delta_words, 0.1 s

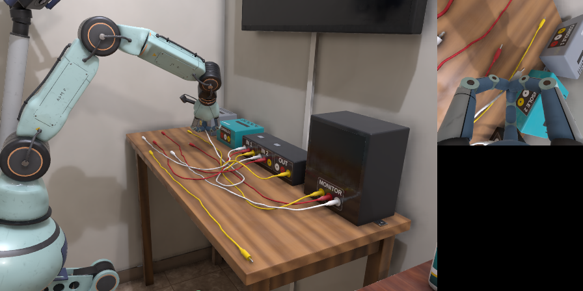R -49 359 1281, -8 84 54, 80 -27 54, 1, tips 0 -10 133, 5 2 130, -7 6 134. Base. Camera 436, 0 31 95, 100 -1 0

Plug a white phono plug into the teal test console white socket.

R right 1 away 2 cw 14 close 1t500511492i488494491m515489485 B500500500
